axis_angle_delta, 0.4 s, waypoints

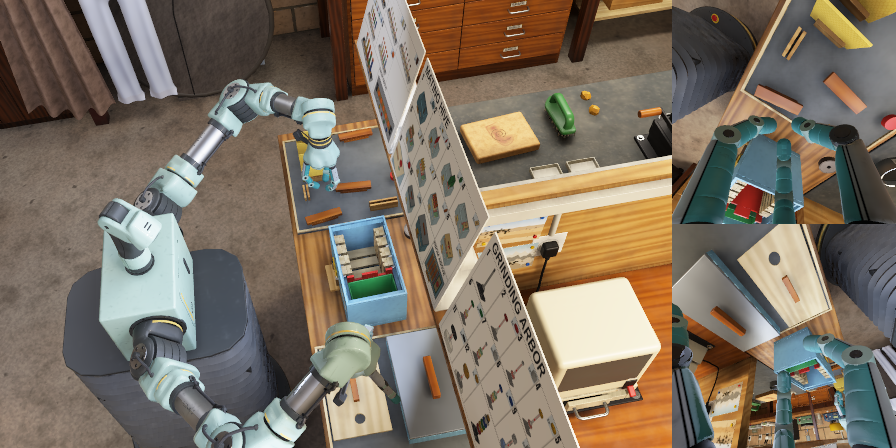R 484 -321 229, 13 34 -93, -50 84 23, 101, tips 0 -109 130, 29 16 146, -29 17 147. L 484 243 146, -4 -6 -100, 43 90 -7, 21, tips 0 19 147, 16 -9 146, -16 -9 147. Base. Camera 414 -936 1527, 5 60 -80, 98 -16 -7

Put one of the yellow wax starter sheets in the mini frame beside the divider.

right position: 0.0 0.0 0.0; gripper: 10.2; thumb: 0.0 0.0 0.0; index: 0.0 0.0 0.0; middle: 0.0 0.0 0.0
left position: -1.0 12.0 -3.2; rotation: 0.05 -0.02 1.00 24.8; gripper: 2.1; index: 0.0 0.0 0.0; middle: 0.0 0.0 0.0
base: 0.0 0.0 0.0
